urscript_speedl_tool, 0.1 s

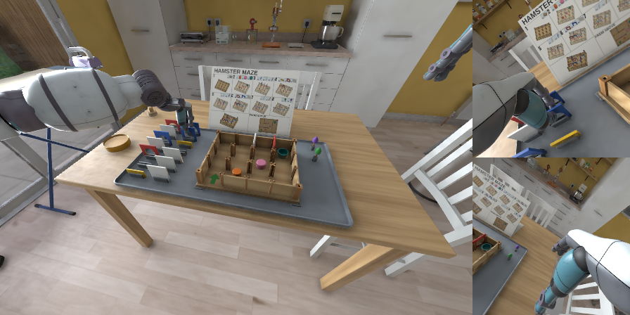R 449 108 345, 0 100 0, 21 0 98, 119, tips 21 -14 152, 30 130 154, 6 130 155. L -222 401 640, 1 100 3, -21 3 -98, 0, tips 22 -48 152, 30 -68 154, 6 -69 154. Base. Head 12 42. Camera 476, 0 67 74, 100 0 0

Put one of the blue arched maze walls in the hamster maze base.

speedl(in_tool([0.000, 0.000, 0.000, 0.00, 0.00, 0.00]), a=5) # right
rq_move(0) # right
set_thumb([0.000, 0.000, 0.000]) # right
set_index([0.000, 0.000, 0.000]) # right
set_middle([0.000, 0.000, 0.000]) # right
speedl(in_tool([0.001, -0.003, -0.090, 0.00, 0.00, 0.00]), a=5) # left
rq_move(255) # left
set_thumb([0.000, 0.000, 0.000]) # left
set_index([0.000, 0.000, 0.000]) # left
set_middle([0.000, 0.000, 0.000]) # left
set_base([0.000, 0.000, 0.00])
set_head([0.00, 0.00])
